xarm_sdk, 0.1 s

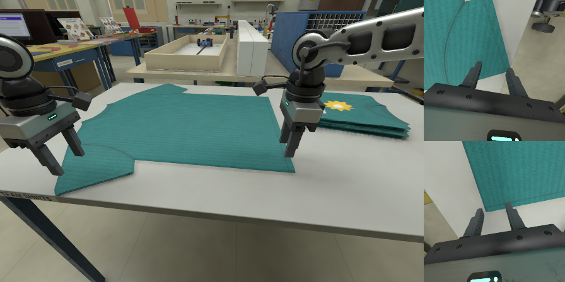R 490 -138 862, 0 0 -100, 100 -2 0, 46. L 387 350 862, 0 0 -100, -100 2 0, 51. Base. Head 6 36. Camera 127 9 1122, 81 8 -58, 10 -100 0
right.set_servo_cartesian([489.6, -138.2, 862.3, -179.8, 0.1, 88.9])
right.set_gripper_position(356)
left.set_servo_cartesian([387.1, 349.7, 862.3, 179.9, -0.1, -91.0])
left.set_gripper_position(395)
base.move(0.0, 0.0, 0.0)
head.move(5.6, 35.6)

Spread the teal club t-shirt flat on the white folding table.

right.set_servo_cartesian([490.7, -139.1, 847.3, -179.9, 0.0, 88.9])
left.set_servo_cartesian([387.0, 350.7, 847.3, 179.9, -0.1, -91.0])
base.move(-0.3, 0.0, 0.0)
head.move(5.8, 35.8)
